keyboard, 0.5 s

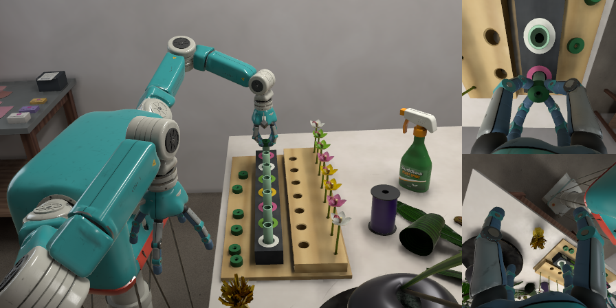R -153 559 713, 0 100 0, 20 0 98, 126, tips 0 -73 123, 72 0 123, 0 72 123, -72 0 123. L 61 756 1472, 1 100 0, -74 1 -67, 25, tips 0 19 122, 21 0 122, 0 -19 122, -18 0 122. Base. Camera 869, -4 47 88, 100 7 0

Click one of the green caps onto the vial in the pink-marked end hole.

R> d1 L> d1 r17 thumb 0 25 14 index 34 0 22 middle -1 -35 24 ring -34 0 22
